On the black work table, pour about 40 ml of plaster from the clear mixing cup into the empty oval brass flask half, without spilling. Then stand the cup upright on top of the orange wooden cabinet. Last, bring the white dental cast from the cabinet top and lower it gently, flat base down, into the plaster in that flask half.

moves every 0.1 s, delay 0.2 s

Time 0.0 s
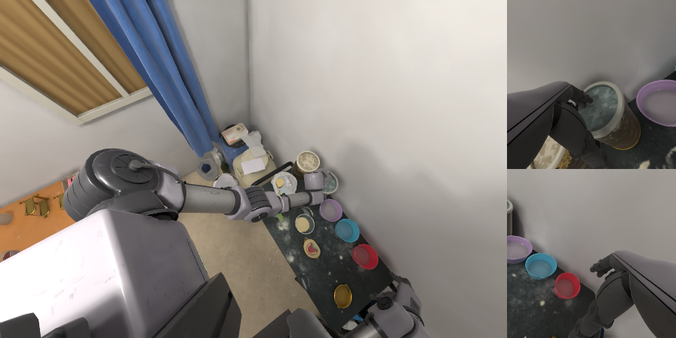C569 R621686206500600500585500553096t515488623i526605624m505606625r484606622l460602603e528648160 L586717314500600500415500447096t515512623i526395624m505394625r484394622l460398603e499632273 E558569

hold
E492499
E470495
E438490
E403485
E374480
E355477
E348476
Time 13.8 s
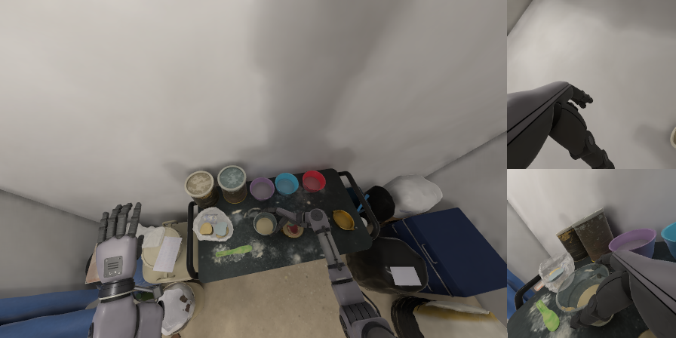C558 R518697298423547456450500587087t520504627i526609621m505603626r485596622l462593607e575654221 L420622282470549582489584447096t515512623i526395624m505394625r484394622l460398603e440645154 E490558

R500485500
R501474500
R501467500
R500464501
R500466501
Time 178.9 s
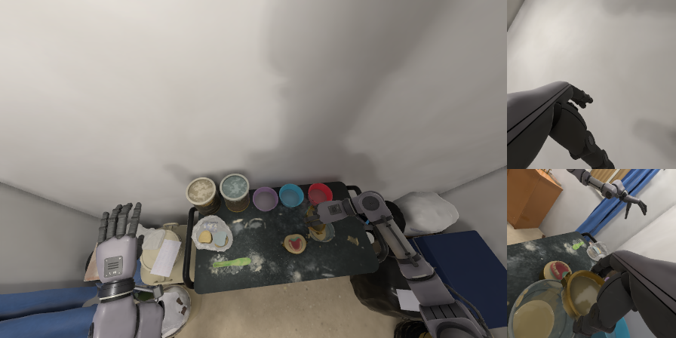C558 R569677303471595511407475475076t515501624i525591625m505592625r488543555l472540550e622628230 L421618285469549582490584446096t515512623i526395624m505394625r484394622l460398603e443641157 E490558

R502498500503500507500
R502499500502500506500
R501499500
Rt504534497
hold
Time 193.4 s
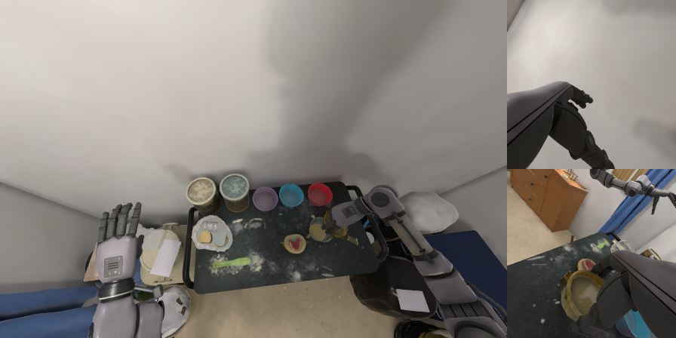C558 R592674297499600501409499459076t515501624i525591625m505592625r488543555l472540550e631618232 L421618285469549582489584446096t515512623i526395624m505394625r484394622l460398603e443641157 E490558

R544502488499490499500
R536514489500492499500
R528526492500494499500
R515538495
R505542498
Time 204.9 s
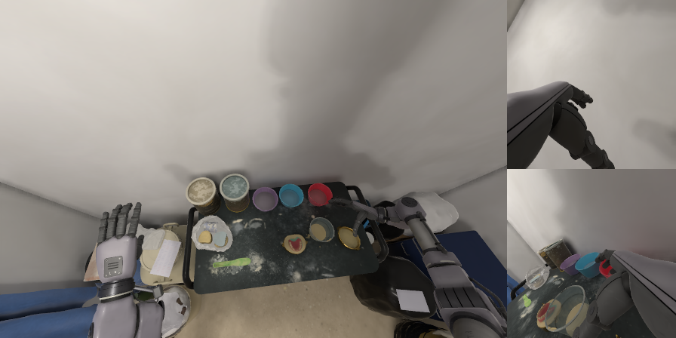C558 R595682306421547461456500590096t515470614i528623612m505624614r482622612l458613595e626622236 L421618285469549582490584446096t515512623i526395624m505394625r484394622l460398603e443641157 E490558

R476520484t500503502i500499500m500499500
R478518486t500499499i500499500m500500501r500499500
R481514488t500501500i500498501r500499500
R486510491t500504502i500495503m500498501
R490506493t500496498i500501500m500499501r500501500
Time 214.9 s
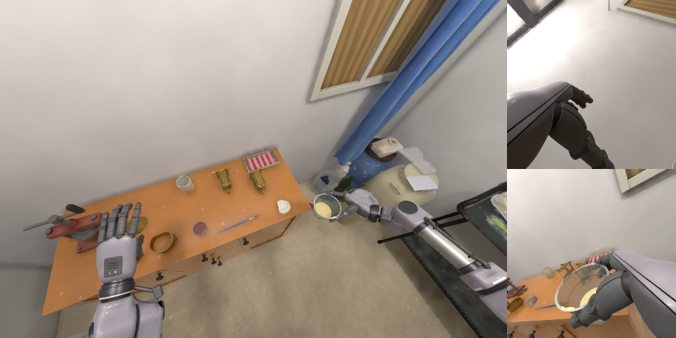C558 R561667306415548479476499597088t520505627i527611621m505604626r485595622l462593607e626608223 L404624276468549581491584446096t515512623i526395624m505394625r484394622l460398603e429647150 E490558

B486545536
B488540532
B491533526
B493526521
B495517514
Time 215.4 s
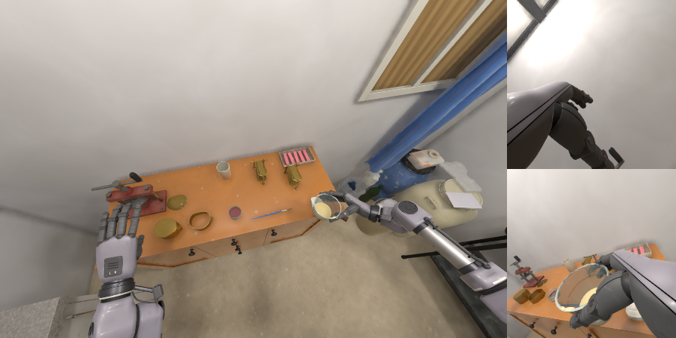C558 R572666303415548480477500597088t520505627i527611621m505604626r485595622l462593607e636607220 L415623275468549581490584446096t515512623i526395624m505394625r484394622l460398603e439646148 E490558

B497510508
hold
hold
hold
hold
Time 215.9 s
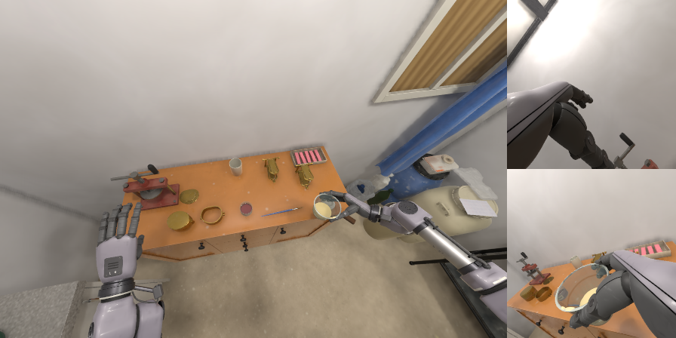C558 R575664305414548482479499598088t520505627i527611621m505604626r485595622l462593607e638605220 L418621281470549582489584446096t515512623i526395624m505394625r484394622l460398603e439644153 E490558

hold
hold
hold
R504500507500503500500
R508500516500507500500
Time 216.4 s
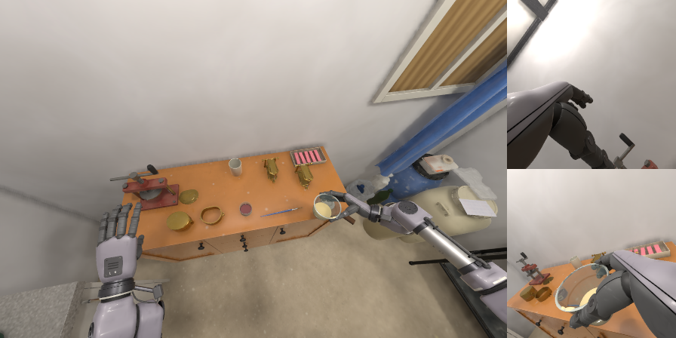C558 R575664305414548482479499598088t520505627i527611621m505604626r485595622l462593607e637605220 L417621281470549582489584446096t515512623i526395624m505394625r484394622l460398603e438644153 E490558

R514501527500511500500
R517502535500514500500
R520502541500517500500
R522502544500519500500
R523502546501520500500
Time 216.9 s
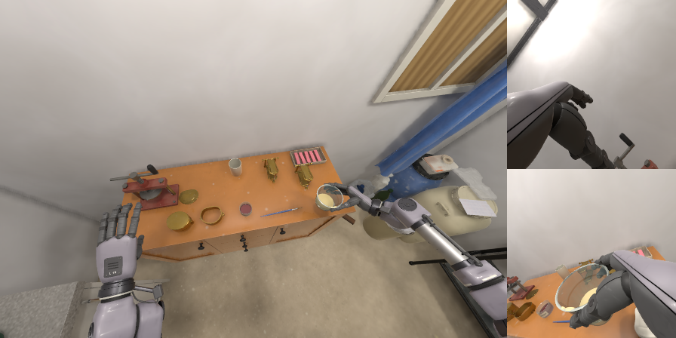C558 R582665320412548499499500600088t520505627i527611621m505604626r485595622l462593607e634611222 L417621280470549582489584446096t515512623i526395624m505394625r484394622l460398603e438644153 E490558

R522502546501519500500
R522502547500520500500
R521503547500520500500
R521509545501520500500
R519518541501518500500
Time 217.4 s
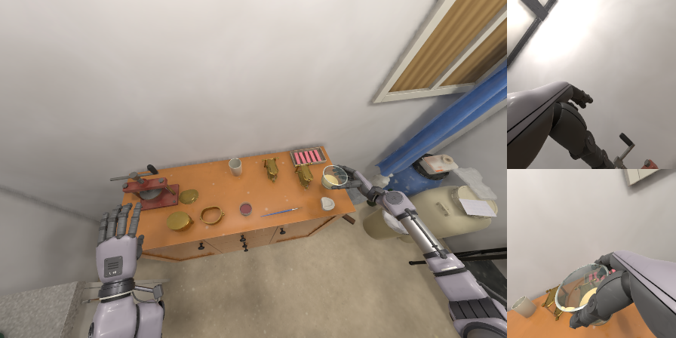C558 R594666345417547528532500595088t520505627i527611621m505604626r485595622l462593607e623625228 L417621280470549582489584446096t515512623i526395624m505394625r484394622l460398603e439644153 E490558

R515533531500514500500
R508545518500508499500
R504551507
R501545502
R500534501
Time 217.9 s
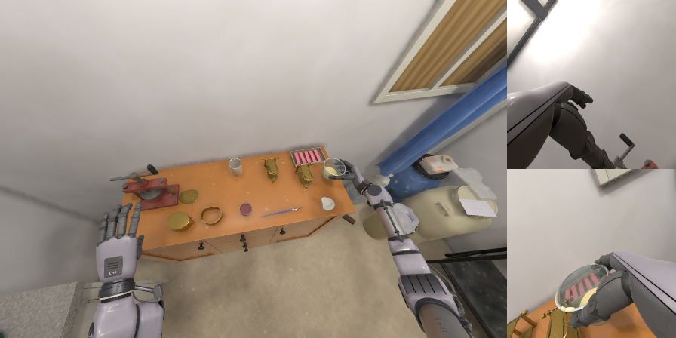C558 R600683358424547544550499587088t520505627i527611621m505604626r485595622l462593607e608634241 L417621280470549582489584446096t515512623i526395624m505394625r484394622l460398603e439644153 E490558

R501523501
R501512500
hold
hold
hold
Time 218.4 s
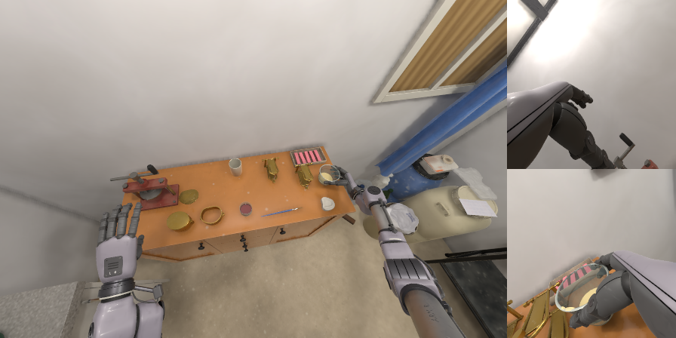C558 R600694359424548544550499587088t520505627i527611621m505604626r485595622l462593607e603634247 L417621280470549582489584446096t515512623i526395624m505394625r484394622l460398603e439644153 E490558

R500500500
R500502500
R500505500
R500505500
R500505500
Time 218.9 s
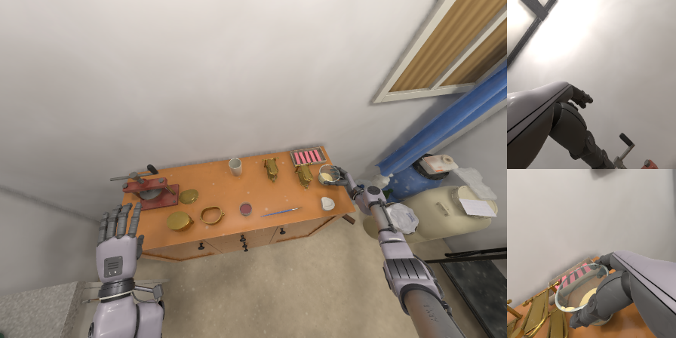C558 R600695359424548544550499587088t520505627i527611621m505604626r485595622l462593607e603634248 L417621280470549582489584446096t515512623i526395624m505394625r484394622l460398603e438644153 E490558

R500505501
R501506501
R501506501
R500499499
hold
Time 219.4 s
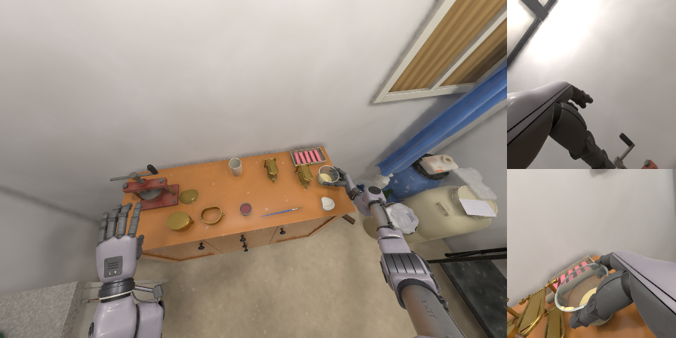C558 R600697359424547545550498587088t522504627i527611621m505603626r485595622l462593607e601633252 L417621281470549582489584446096t515512623i526395624m505394625r484394622l460398603e439644153 E490558

hold
hold
hold
hold
R500500500t500511501i500497501m500496500r500497500l500498501
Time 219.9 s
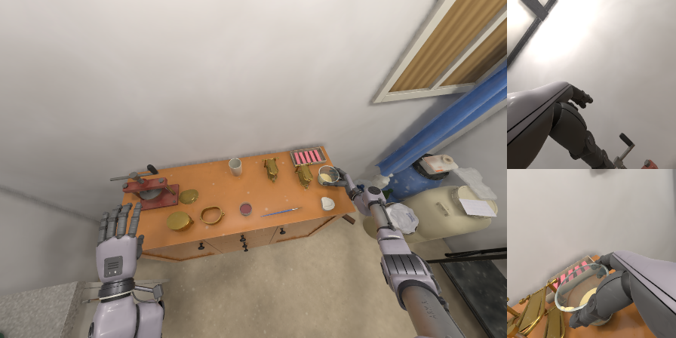C558 R600697359424548544550499587087t521505627i527611621m505603626r485595622l462593607e602634250 L417621281470549582489584446096t515512623i526395624m505394625r484394622l460398603e438644153 E490558

Rt500503500i500499500m500499500r500499500l500499500
Rt500499500i500501500m500501500r500501500l500501500
Ri500501500m500501500
Ri500501499r500501500l499502499
Rt500501500i500501499m500501499r500501500l500501499
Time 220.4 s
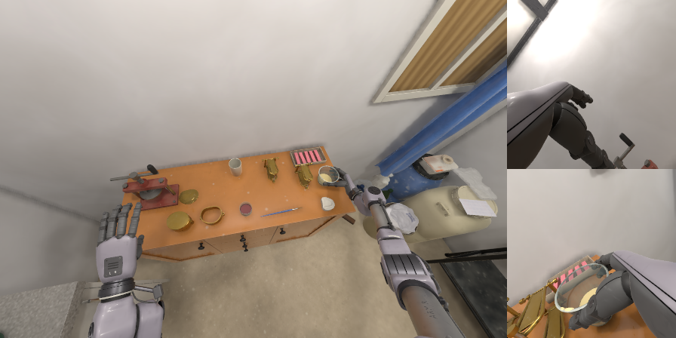C558 R600697359424548544550499587092t521501627i527612621m505605626r485596622l462594607e602634250 L417621281470549582489584446096t515512623i526395624m505394625r484394622l460398603e438644153 E490558

Rt501499500i500503498m500504498r500504500l499503498
Rt498486495i501508494m500509494r499508500l499504499
Rt496473490i501510493m500512493r498516496l499506498
Rt495477490i501508494r499514494l498508496
Rt496486494l498508495
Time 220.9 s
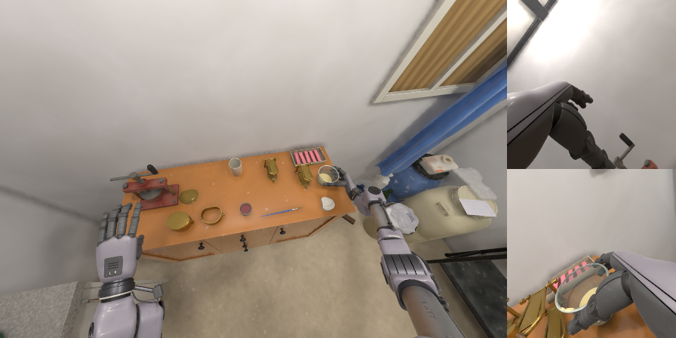C558 R600697359424548544550499587096t519489623i527619615m505613621r484605622l461599605e602634250 L417621281470549582489584446096t515512623i526395624m505394625r484394622l460398603e438644153 E490558

Ri500500501r499507495l499507496
Ri500498501l498509493
Rt500500499i500497502
Ri500497502
Ri500498502
